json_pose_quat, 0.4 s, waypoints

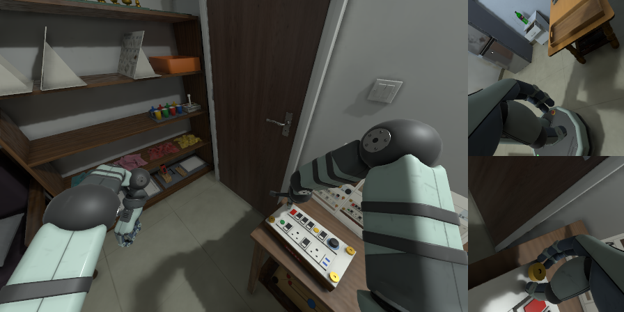R 493 -371 846, -2 0 -100, 76 -65 -2, 31, tips 13 18 105, 20 62 106, 5 61 105, -8 34 55. L 495 239 880, 1 0 -100, 88 -48 1, 31, tips 13 -17 104, 19 -61 106, 5 -61 105, -8 -34 55. Base. Camera 140 -23 1412, 78 -21 -59, -26 -97 0
{"right": {"position": [0.493, -0.371, 0.846], "rotation": [0.005, -0.908, -0.418, 0.008], "gripper": 0.031, "thumb": [0.013, 0.018, 0.105], "index": [0.020, 0.062, 0.106], "middle": [0.005, 0.061, 0.105], "ring": [-0.008, 0.034, 0.055]}, "left": {"position": [0.495, 0.239, 0.880], "rotation": [0.003, 0.861, 0.509, 0.002], "gripper": 0.031, "thumb": [0.013, -0.017, 0.104], "index": [0.019, -0.061, 0.106], "middle": [0.005, -0.061, 0.105], "ring": [-0.008, -0.034, 0.055]}, "base": [0.000, 0.000, 0.000]}

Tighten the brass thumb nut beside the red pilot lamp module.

{"right": {"position": [0.493, -0.372, 0.850], "rotation": [0.005, -0.666, -0.746, 0.005], "thumb": [0.013, 0.017, 0.105], "middle": [0.006, 0.061, 0.105], "ring": [-0.008, 0.034, 0.054]}, "left": {"position": [0.494, 0.239, 0.881], "rotation": [0.003, 0.861, 0.508, 0.002], "thumb": [0.012, -0.017, 0.104]}}
